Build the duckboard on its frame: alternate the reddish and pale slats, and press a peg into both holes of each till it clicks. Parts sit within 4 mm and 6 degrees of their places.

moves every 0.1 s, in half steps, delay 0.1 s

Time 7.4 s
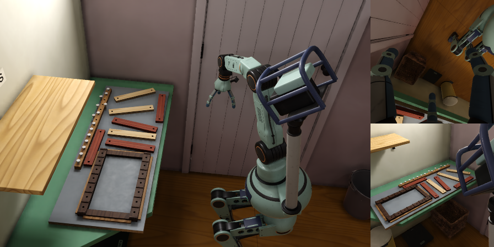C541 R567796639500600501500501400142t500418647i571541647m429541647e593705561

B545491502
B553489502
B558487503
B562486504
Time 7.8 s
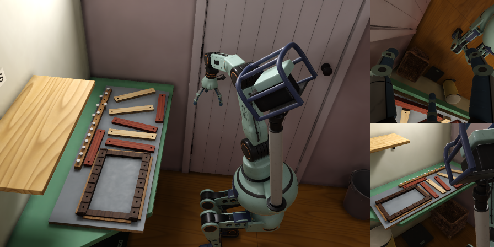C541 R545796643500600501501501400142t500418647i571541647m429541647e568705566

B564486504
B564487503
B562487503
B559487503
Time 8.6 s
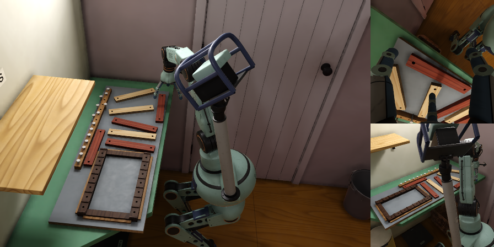C541 R493796652500600501503501400142t500418647i571541647m429541647e522705574

B518496501
B508498501
hold
hold
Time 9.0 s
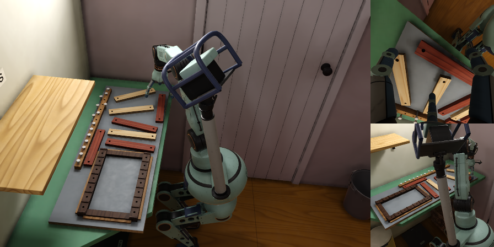C541 R484796654500600501503501400142t500418647i571541647m429541647e513705576

hold
hold
E501501
E512511
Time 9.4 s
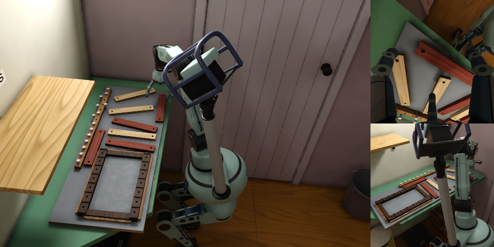C541 R485796653500600501503501400142t500418647i571541647m429541647e513705576

E529527
E539537
E533531
hold
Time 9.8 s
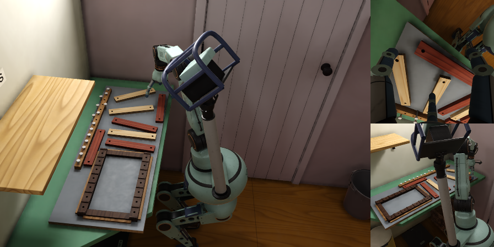C541 R484796653500600501503501400142t500418647i571541647m429541647e513705576

hold
hold
hold
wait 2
R501496496500508500500t500503500i497498500m503498500
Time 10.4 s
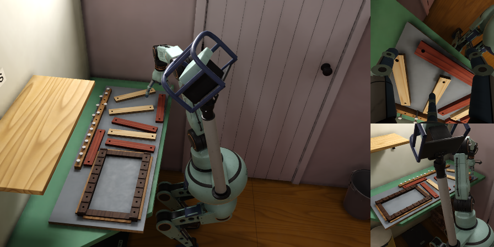C541 R484796653500600501503501400142t500418647i571541647m429541647e513705576

R500494494500516500500t500512500i490494500m510494500
R499496490500526500500i490494500m510494500
R500500487500532500500t500510499i491495499m509495499
R499504485500536500500t500507499i491495499m509495499
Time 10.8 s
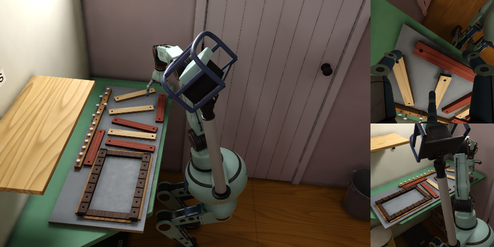C541 R484795652500600501492501400128t500428647i562536647m438536647e514705574

R499504485500536500500t500506500i490495500m510495500
R500504487500536500500t500505500i489494500m511494500
R500506487500536500500t500506500i489494500m511494500
R500506487500536500500t500507500i490494500m510494500
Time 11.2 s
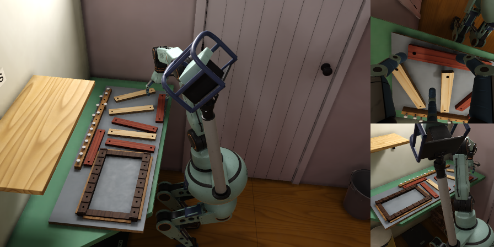C541 R484796649500600501465501406106t500436647i551530647m449530647e514704572

R499504485500536500500t500508500i490494500m510494500
R499506485500536500500t500509500i496497500m504497500
R500506487500536500500t500509500i496497500m504497500
R501506489498536501500t500509500i497498500m503498500
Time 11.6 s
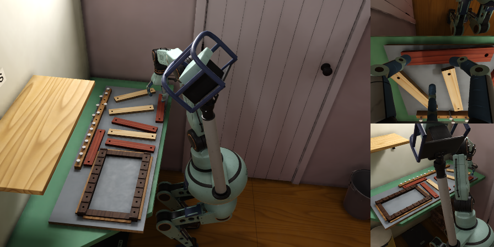C541 R484797646500600501440501420082t500445646i540523647m460523647e515704570

R500506487498536501500t500500501i499499500m501499500
R500506487500536500500t500504500i492496499m508496499
R498504488500536500500t500505500i499500500m501500500
R500506487500536500500t500507499i493496499m507496499
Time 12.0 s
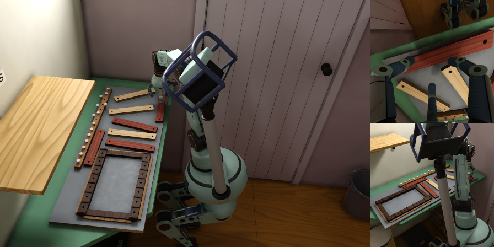C541 R484799643500600501421500439074t500451647i538521646m462521646e516704568

R500506487500536500500t500503500i502501501m498501501
R500506487500536500500i502501500m498501500
R500506487500536500500
R500508487500536500500i502501500m498501500
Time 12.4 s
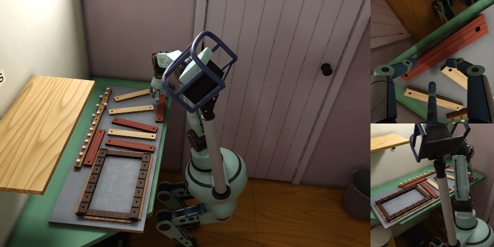C541 R484800641500600501407500463067t500457647i535520647m465520647e516703566

R500508487500536500500
R498508488498536501500
R499508490498534501500
R499510492499522498500
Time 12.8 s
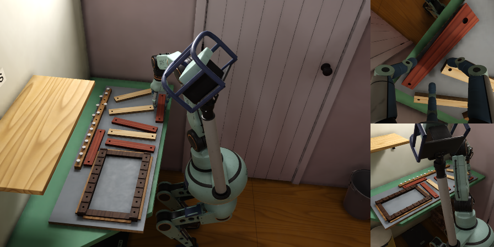C541 R484801638500600501400500491070t500457647i537521647m463521647e517703565

R499510492500510500500
R501506496
R502504499500500500500
R500502500
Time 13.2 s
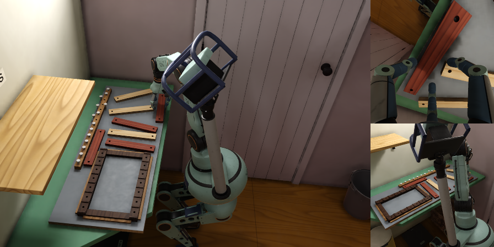C541 R484803636500600501400500501070t500457647i537521647m463521647e517703565

hold
hold
hold
R500514500
R500528500
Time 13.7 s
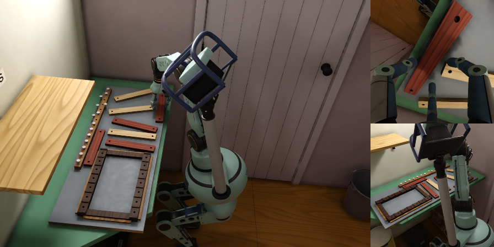C541 R484804636500600501400500501070t500457647i537521647m463521647e517703565

R498530501
R498522501
R500512500
hold
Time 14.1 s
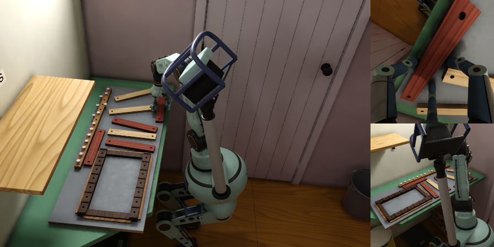C541 R484809636500600501400500501070t500457647i537521647m463521647e515704567

hold
hold
Rt500509501i494497501m506497501
hold
Rt500509501i494496501m506496501
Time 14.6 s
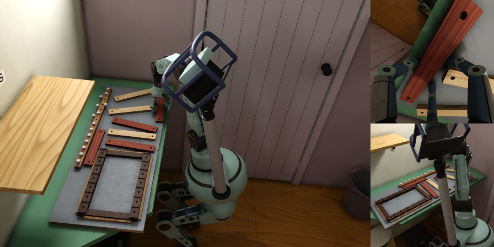C541 R484810636500600501400500501064t500461647i535520647m465520647e515704567

Rt500510500i493496500m507496500
Rt500511499i492495499m508495499
Rt500512499
Ri494494499
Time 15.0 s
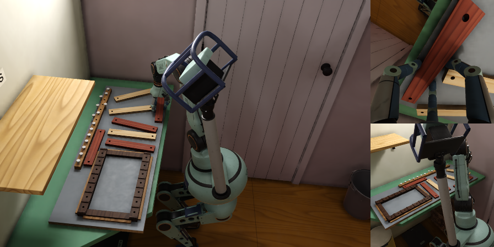C541 R484810636500600501400500501054t500467649i531519648m470519648e515704567

Rm505494499
hold
Ri495493499m504493499
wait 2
R500494500
R500486500
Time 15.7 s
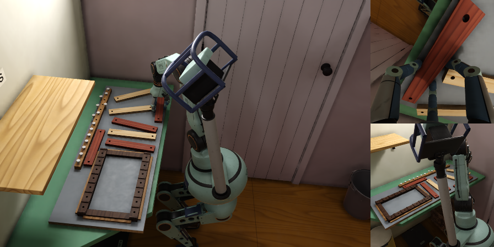C541 R484809636500600501400500501054t500468649i531520649m470519648e515704567

R500476500
R497472497
R485474480
R469480458500498500500
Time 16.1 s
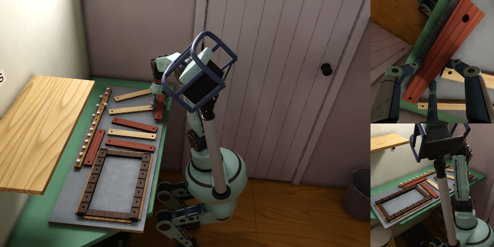C541 R483804636500600501400500501054t500468649i531520649m470519648e517703565

R453488436500488500500
R442494420500476500500
R437496413500472500500
R435496412498470501500
